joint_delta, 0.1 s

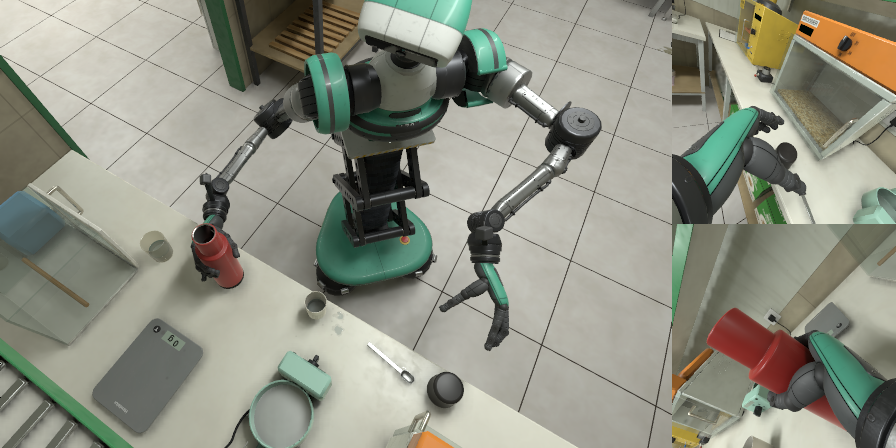R joints -34 20 55 118 108 -25 29, 372 -538 145, 89 45 0, 45 -89 -1, 48, tips 15 11 124, 21 76 125, 4 70 125, -13 75 122, -28 104 103. L joints 99 28 -95 94 -151 51 -34, 662 -47 196, 46 -73 -51, -85 -53 0, 96, tips 15 10 124, 21 -103 125, 4 -103 126, -13 -104 121, -28 -103 103. Torso joints 245. Camera 816 -366 1022, -48 12 -87, 24 97 0

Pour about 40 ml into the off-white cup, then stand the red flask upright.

R500500499498499499499501t500499500i500501500m500501500r500501500l500501500 L500499500499500500500500t500500500i500500500m500500500r500500500l500500500
